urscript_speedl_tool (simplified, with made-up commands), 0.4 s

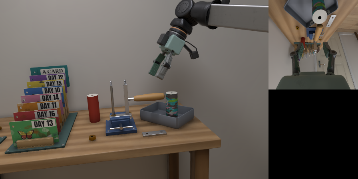R 68 127 733, -52 84 -14, 26 0 -97, 62. Camera 299, -1 24 97, 100 6 0

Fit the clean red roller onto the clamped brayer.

speedl(in_tool([-0.185, -0.082, 0.081, 0.14, 0.00, 0.22]), a=5)
rq_move(89)
